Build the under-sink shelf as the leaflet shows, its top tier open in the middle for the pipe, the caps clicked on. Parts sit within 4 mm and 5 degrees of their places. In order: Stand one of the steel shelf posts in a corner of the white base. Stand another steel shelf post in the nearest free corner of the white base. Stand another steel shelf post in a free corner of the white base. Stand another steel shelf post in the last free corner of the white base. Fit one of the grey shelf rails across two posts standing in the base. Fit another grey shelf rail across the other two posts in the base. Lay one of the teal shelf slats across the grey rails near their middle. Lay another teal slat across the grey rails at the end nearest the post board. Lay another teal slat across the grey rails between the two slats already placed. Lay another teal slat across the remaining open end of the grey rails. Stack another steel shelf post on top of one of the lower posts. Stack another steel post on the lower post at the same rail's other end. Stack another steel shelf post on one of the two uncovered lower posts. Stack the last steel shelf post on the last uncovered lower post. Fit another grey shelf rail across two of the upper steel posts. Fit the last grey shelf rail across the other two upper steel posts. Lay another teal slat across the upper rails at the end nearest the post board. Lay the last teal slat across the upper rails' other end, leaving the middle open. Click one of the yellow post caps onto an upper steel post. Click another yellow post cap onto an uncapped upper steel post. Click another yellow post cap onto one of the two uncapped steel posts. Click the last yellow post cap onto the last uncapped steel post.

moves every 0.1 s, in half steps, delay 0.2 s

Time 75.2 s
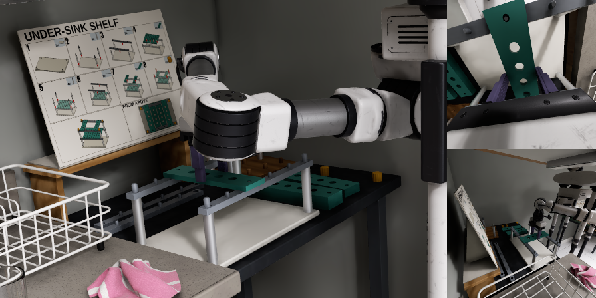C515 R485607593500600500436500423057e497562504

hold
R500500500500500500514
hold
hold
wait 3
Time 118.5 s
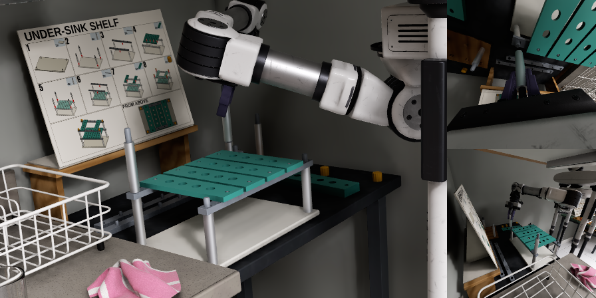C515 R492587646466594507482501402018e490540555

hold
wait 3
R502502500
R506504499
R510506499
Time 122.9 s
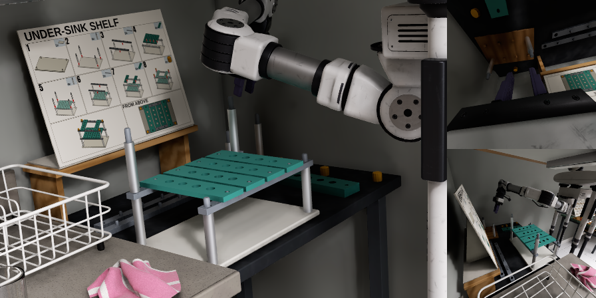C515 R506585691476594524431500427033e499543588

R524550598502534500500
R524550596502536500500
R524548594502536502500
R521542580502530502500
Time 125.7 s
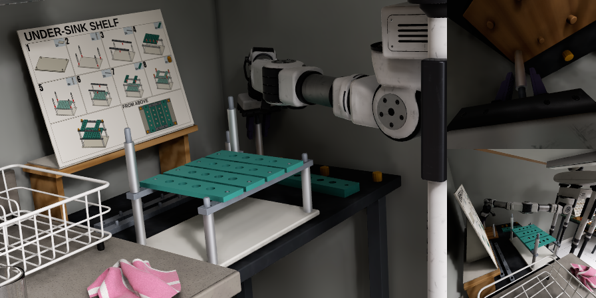C515 R513622734488594533406500466033e527569625

R500498500
R500482500
R500462496500498500500
R503440476500490500500
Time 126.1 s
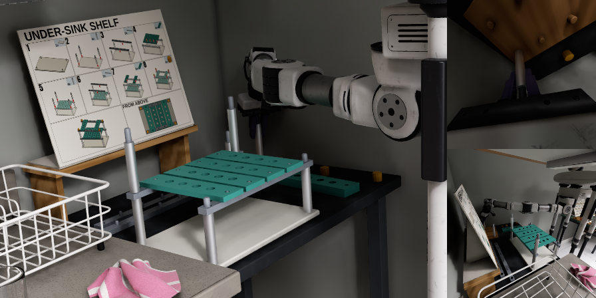C515 R513622734488594533406500466018e527569625

R505432449500482500500
R506442423500472498500e425462439
R510460404500466498500e422470428
R513472396498462498500
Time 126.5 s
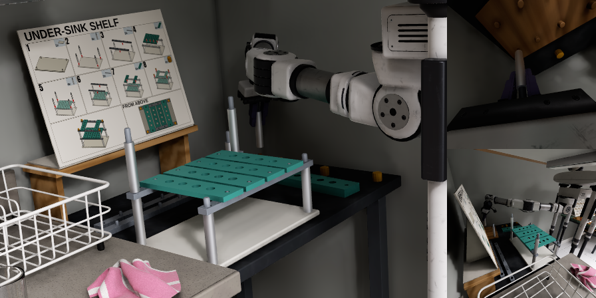C515 R514611729486594532408500460018e521563620

R513476394498462498500
R513478394498462498500
R513478394498460498500
R513478396498460498500
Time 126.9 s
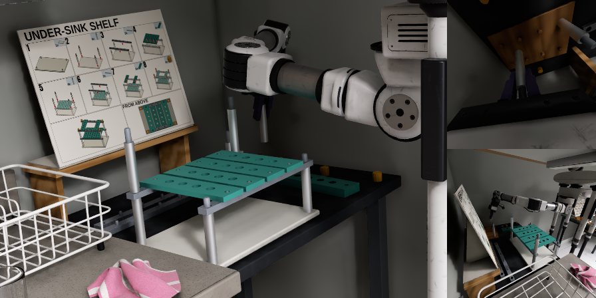C515 R516604709478594528422500438018e506556605

R513478394498460500500
R511478394498460500500
R513478394498462498500
R513478394498462498500
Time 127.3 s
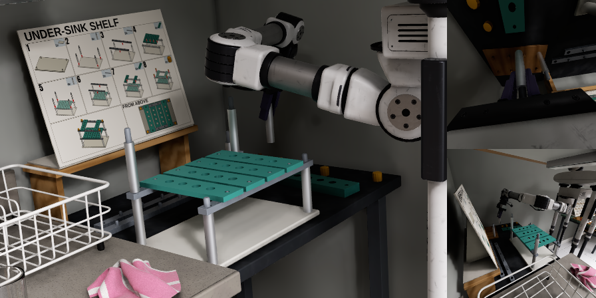C515 R519600687471594521443501418018e499549592

R513476394498460500500
R513476394498460500500
R515478394500460498500e488482443
R515478394500460498500
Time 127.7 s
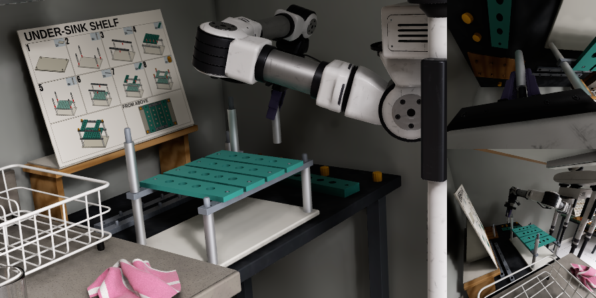C515 R521595665467594512468500405018e495543579

R513478394498460498500
R515476394498460500500
R515476394498462500500
R515478394498462498500
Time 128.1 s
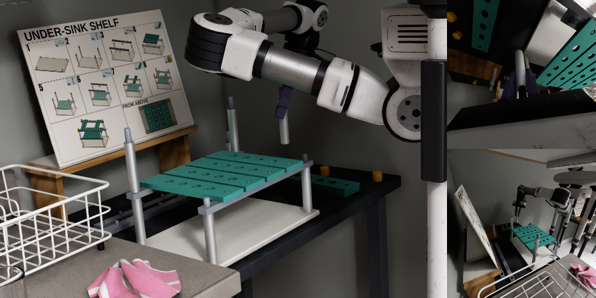C515 R524590642465594502496501400018e493538567

R515484398498462498500
R512496418498468500500
R508508443498478500500
R507510469500488498500
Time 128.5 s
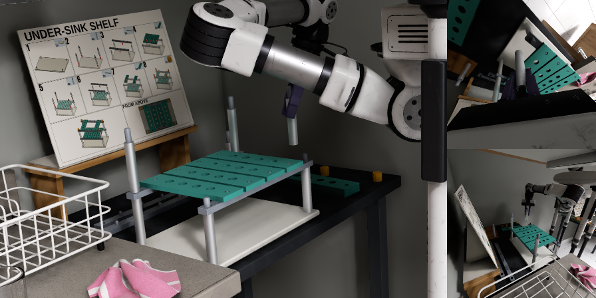C515 R528586620466594493523501403018e493534552

R503506486500494498500
hold
hold
hold
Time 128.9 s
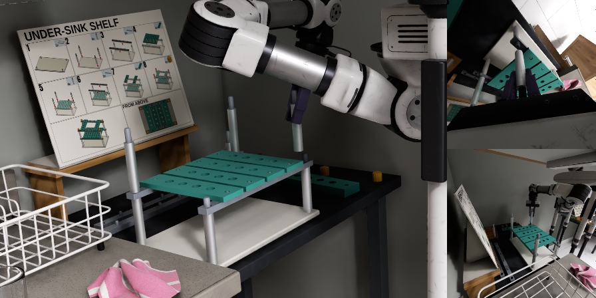C515 R529587612467594489533500406018e493533547

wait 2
R502500502
R506502503
R510504503
R510506503
R511506505
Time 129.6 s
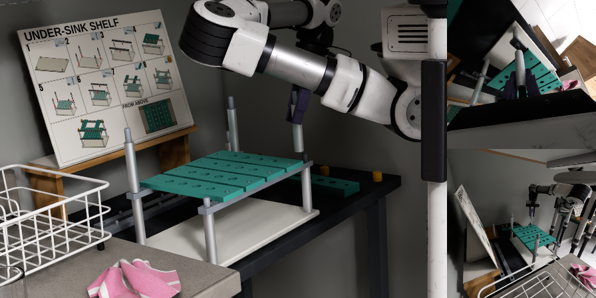C515 R529588613468594488534500406018e493533547

R509504505502500502500
R506506503
R502510500500500500500
R500512500
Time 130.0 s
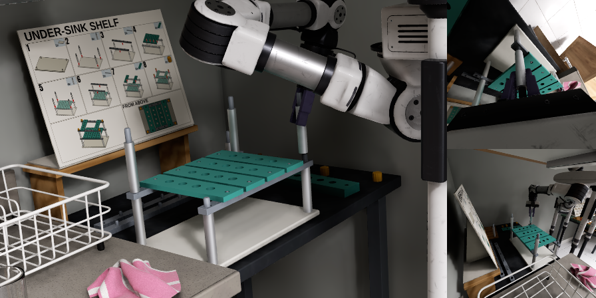C515 R531589613467594489534501406018e493532550

R500512500
R500512500
R500512500
R500512500
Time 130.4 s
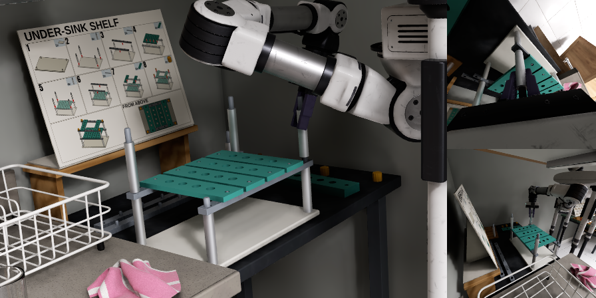C515 R532591613467594489534501406018e493533550

R500510500
hold
R500502500
hold
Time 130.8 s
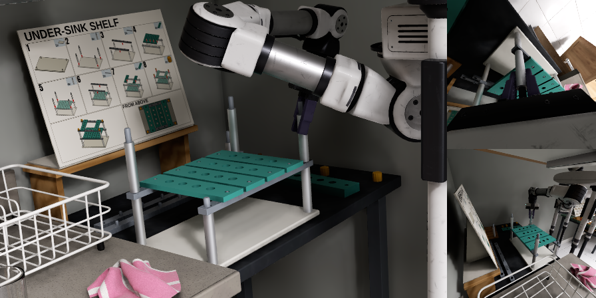C515 R532594614467594489534501406018e493534551

hold
R500500500
hold
hold
hold
R500500500500500500515
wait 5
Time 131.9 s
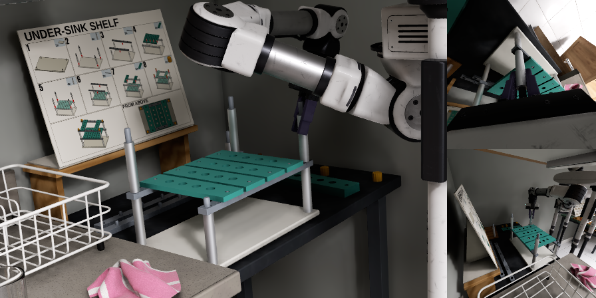C515 R532594614467594489534501406019e493534551

R500498500
R500476500
R498448500
R498420500
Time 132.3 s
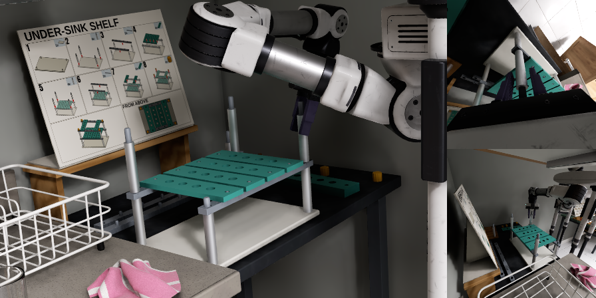C515 R532593614467594489534501406033e493534551

R498406502
R492408515502500498500
R481422534502500496500
R468464560501500494500
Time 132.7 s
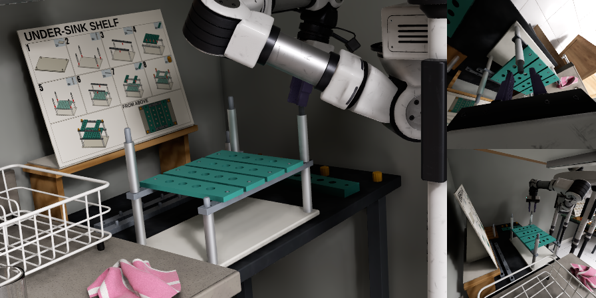C515 R532576614467594489533501406033e495528548

R458508579503500490500
R455536587505500489500
R455546589505500489500
R457548589505500489500
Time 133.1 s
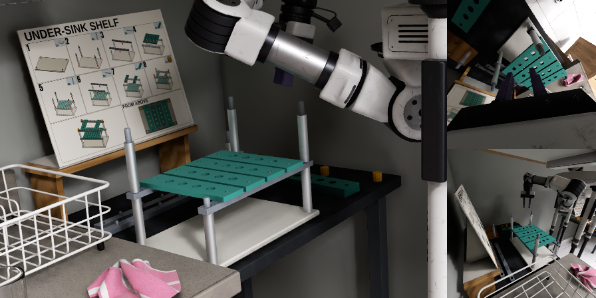C515 R525570627474596491534500406033e496528554

R457550587505500489500
R457550587505500489500
R457550587505500489500
R457550587505502489500
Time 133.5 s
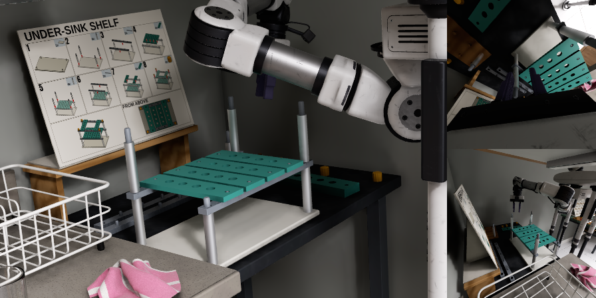C515 R515580645482598494534500406033e493536564

R457550587505502489500
R455550587505500489500
R455550589505500489500
R457550589505500491500
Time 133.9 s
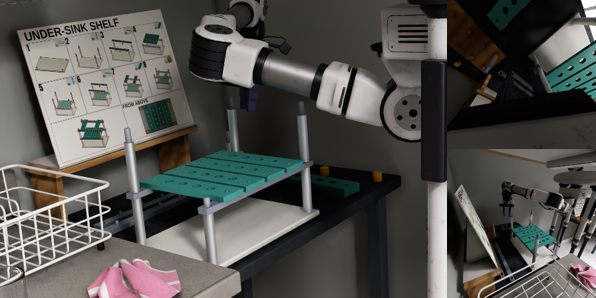C515 R506590663490599496534500406033e493545576

R459550585505500491500
R463542570505500493500
R472532555505500493500
R485518532
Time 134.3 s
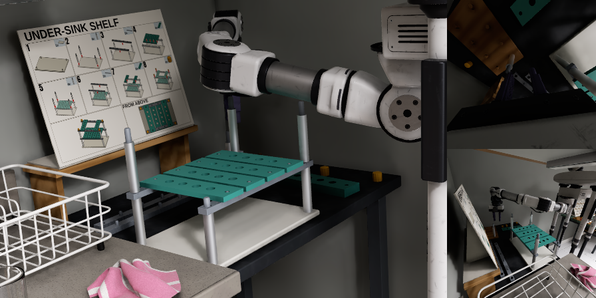C515 R497600681498600499534500406033e497553590

R495508513
hold
hold
hold
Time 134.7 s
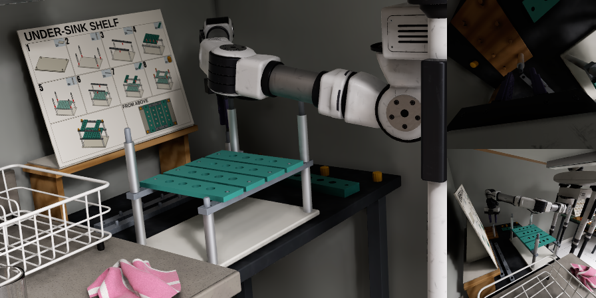C515 R494603687500600501534501406033e500556597

hold
hold
R500500502
hold
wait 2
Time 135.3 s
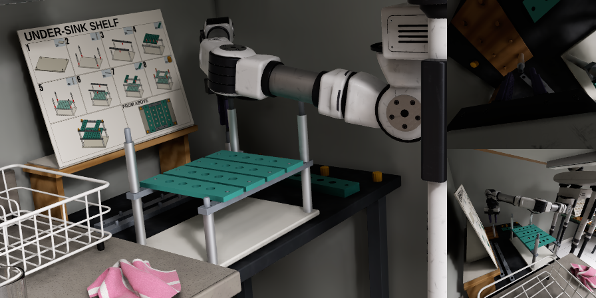C515 R494603687500600501534501406033e500556597

R500526502
R500556502
R500580502
R500584502
R500568500
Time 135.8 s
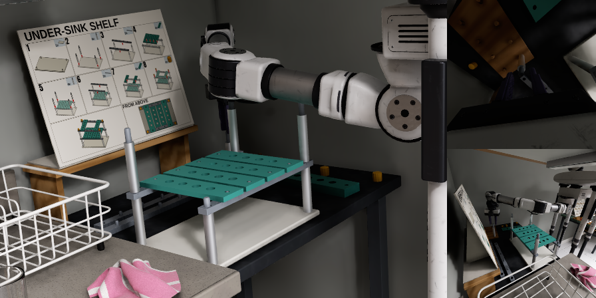C515 R494608687500600501534501406033e500559597

R500544500
R500520500
hold
hold
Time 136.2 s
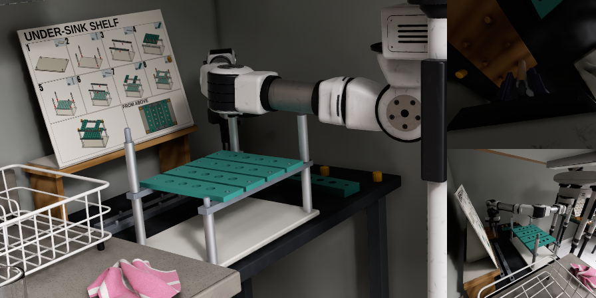C515 R494622688500600501534501406033e499566597

hold
R500500500500500500467
hold
hold
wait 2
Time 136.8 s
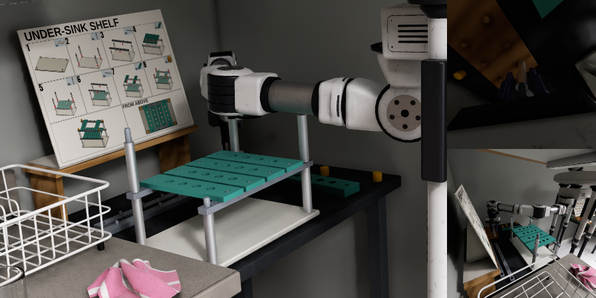C515 R494623688500600501534501406033e499566597

hold
R500490500
R500472500
R498446500
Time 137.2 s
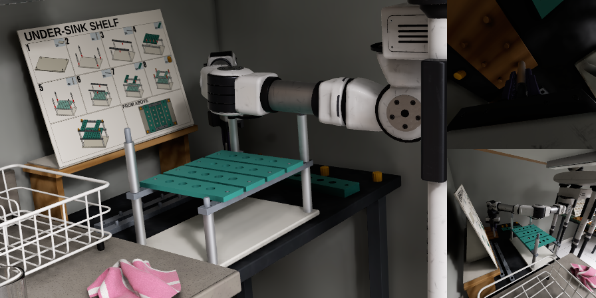C515 R494623688500600501534501406018e499566597

R498420500
R497402494500502500500
R492396483
R484406463498504500500
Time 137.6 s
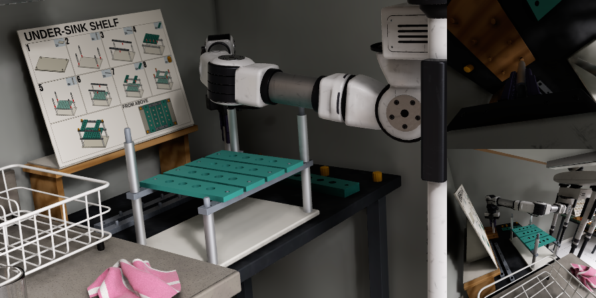C515 R494610687500600501534501406018e500561597

R476420440498506500500
R472444421500510500500
R468466405500512500500
R467486397500512498500
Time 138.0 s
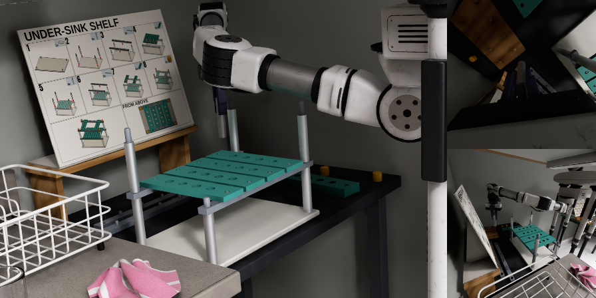C515 R490591678499600501530501405018e498551591

R469496395498512498500e465510401
R471500394498512498500e472512402
R475500394498512500500
R477500394500512500500e491488392
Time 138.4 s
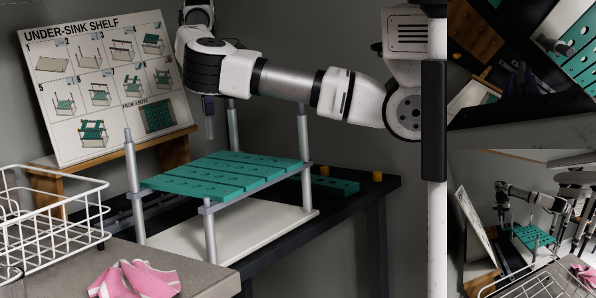C515 R484588656500600501521501402018e490550570

R481500391500512498500e500478389
R483500391500512498500e505486393
R485498391500512498500
R489500393498512498500
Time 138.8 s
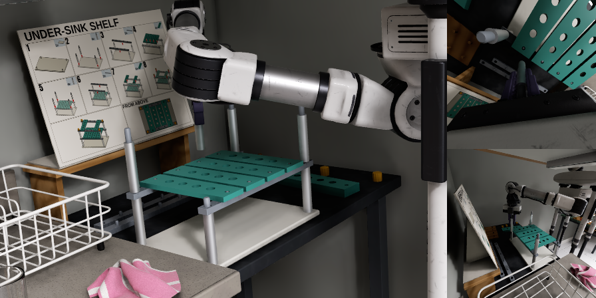C515 R479588633500600501512501401018e488548547

R490500390498512500500
R495498392500512500500e532494398
R496498390500512500500e543480397
R501498391498512500500e546490401
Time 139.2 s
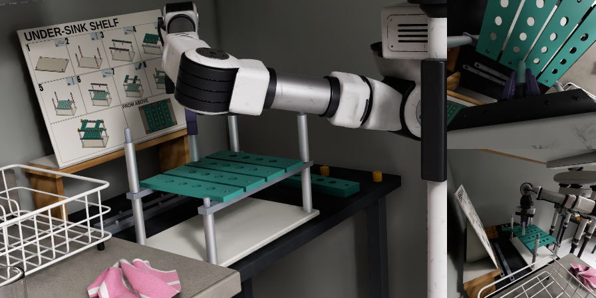C515 R477588613500600500504500400018e490549525

R503500391498512498500e544508407
R505500393500512498500e551512408
R507500391500512500500e567490410
R511500390498512500500e573488414
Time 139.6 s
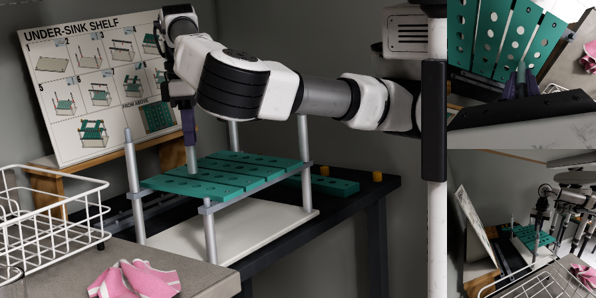C515 R477588587500600500494500400018e500548504

R515498392498512500500e572506420
R514498406500510498500e567508433
R510500427500508498500e563488451
R507500453e545480471
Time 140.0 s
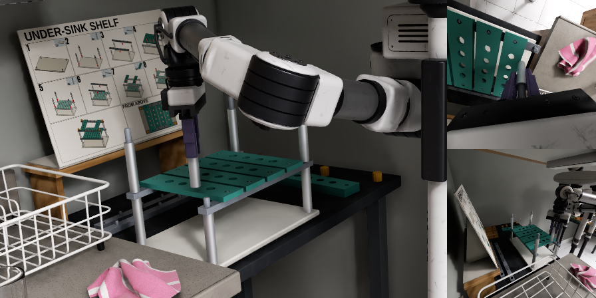C515 R479588564500600500485500401018e515548485

R506500477498502500500e523488488
R501500494e508496495
hold
hold
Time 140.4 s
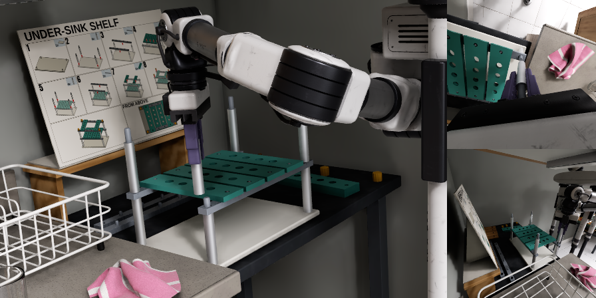C515 R481588555500600499482499402018e525546478

R500500500
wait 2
R502500500
R506502499
R510504499
R510506499
R510506499
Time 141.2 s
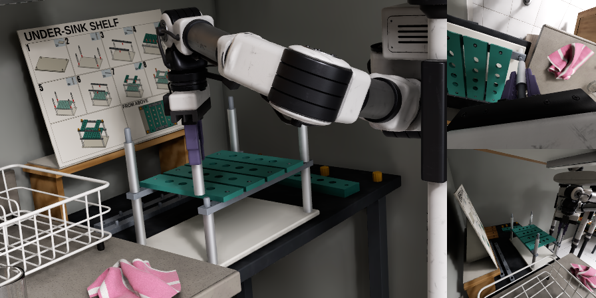C515 R481589555500600499482499402018e525546477

R510506497
R506506497
R502510500
R500512500
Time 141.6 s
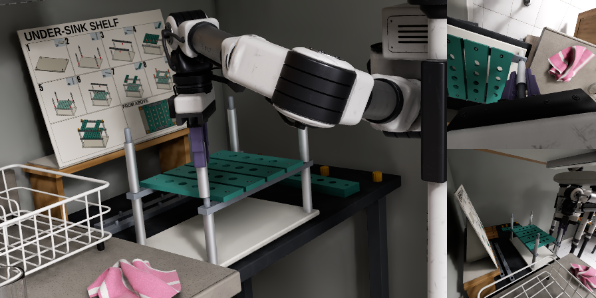C515 R483590554500600499483499402018e526546476

R500512500
R500510500
R500510500
R500512500
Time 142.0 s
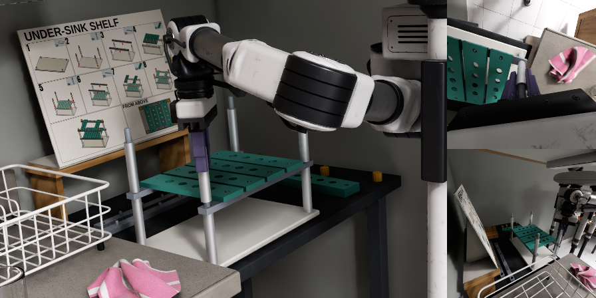C515 R484592554500600499482499402018e526548476

R500510500
R500506500
hold
hold
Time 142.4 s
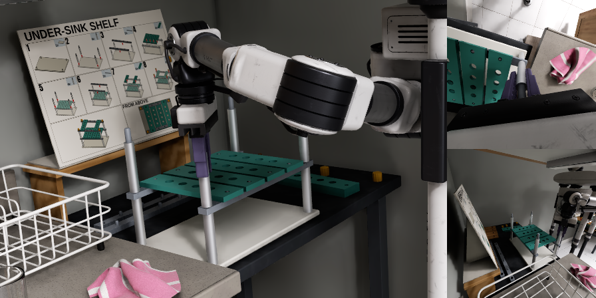C515 R484594554500600499482499402018e526549476

hold
R500500500
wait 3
R500500500500500500540
R500500500500500500540
R500500500500500500540
R500500500500500500540
R500500500500500500540
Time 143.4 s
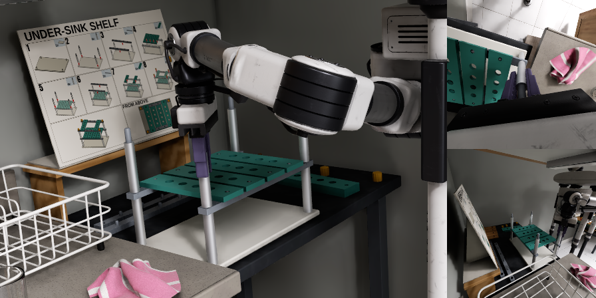C515 R484594554500600499483499402018e526549476

R500500500500500500540
R500500500500500500534
hold
hold
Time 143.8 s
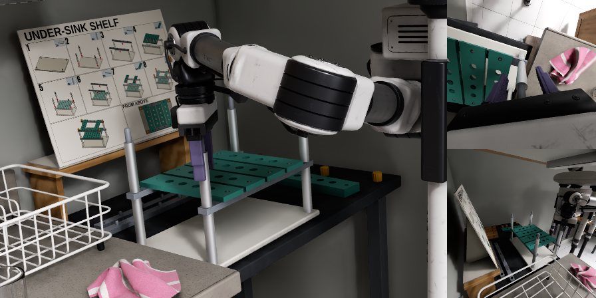C515 R484594554500600499483499402065e526549476

hold
R500496500
R500474500
R500446500
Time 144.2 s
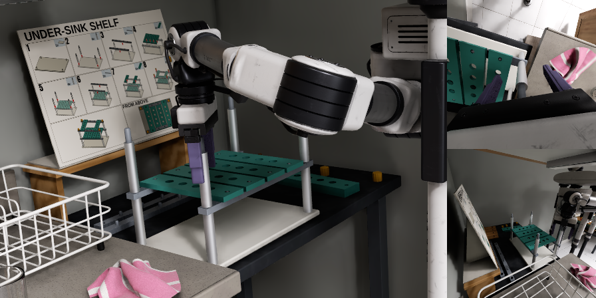C515 R484594554500600499483499402086e526549476

R498420498
R496408504
R489418525500504502500
R479440552500510504500e468460542
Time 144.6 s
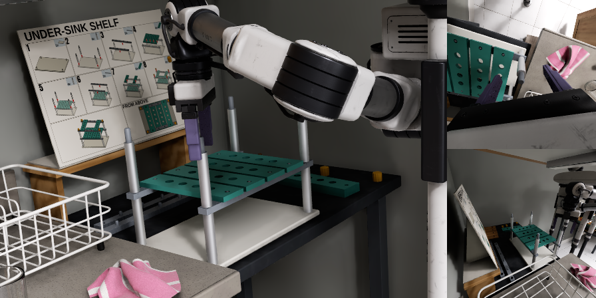C515 R484581554500600500483500402086e526544477

R470472578503512506500e452470555
R466498594503514508500e440482565
R464512600503516508500
R462514599503516508500
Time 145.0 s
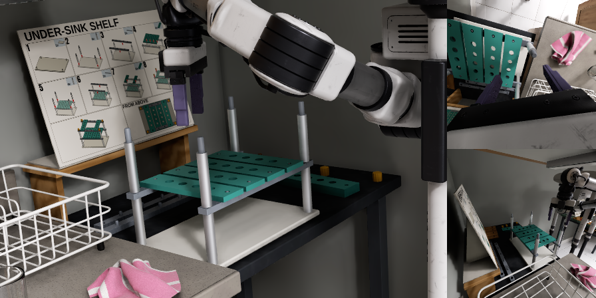C515 R479571567497600501476500403086e520536485

R462516599503516508500
R462516599503516510500
R462516600503516510500
R464518600505514508500
